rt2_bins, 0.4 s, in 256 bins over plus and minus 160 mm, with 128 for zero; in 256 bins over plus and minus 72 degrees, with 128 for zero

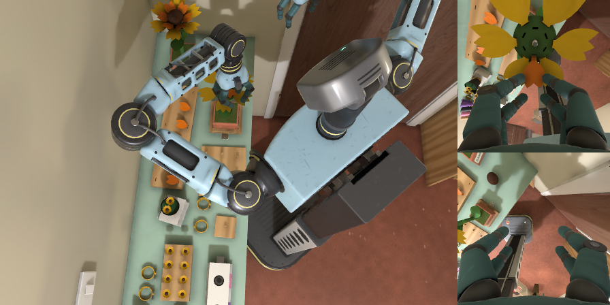R 397 -246 353, 1 0 -100, -1 -100 0, 74, tips 19 -45 131, 19 45 131, -19 45 131, -19 -45 131. L 320 51 294, -20 5 -98, -23 -97 0, 24, tips 19 20 131, 19 -20 131, -19 -18 131, -19 19 131. Base. Camera -39 364 1284, 23 -19 -95, -63 -78 0

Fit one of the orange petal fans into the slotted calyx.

0 128 128 128 128 128 128 84 128 128 128 128 128 128 128 128 128 128 128 128 128 128 123 128 128 128 234 128 128 128 128 128 128 128 128 128 128 128 128 128 128 128
